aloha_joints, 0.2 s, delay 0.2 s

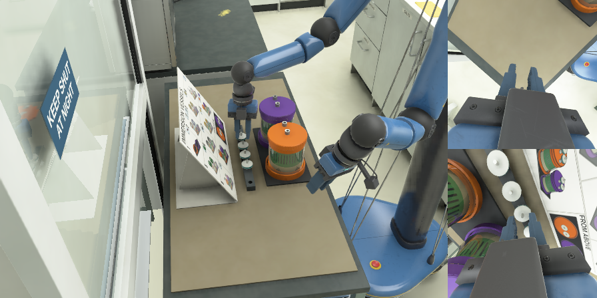R joints -21 41 46 7 -81 -55, 629 31 89, 4 15 -99, 97 -25 0, 25. L joints 39 16 108 25 -111 -90, 488 436 219, 38 -20 -90, -84 -48 -24, 25. Torso joints 832. Base. Camera 765 1216 1026, -4 -77 -64, -99 10 -5
[0.687, 0.272, 1.882, 0.440, -1.939, -1.577, 0.26, -0.375, 0.714, 0.798, 0.129, -1.420, -0.957, 0.26, 0.832, 0.000, 0.000, 0.000]

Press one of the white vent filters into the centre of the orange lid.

[0.687, 0.272, 1.881, 0.440, -1.938, -1.577, 0.26, -0.377, 0.728, 0.740, 0.130, -1.377, -0.960, 0.26, 0.832, 0.000, 0.000, 0.000]
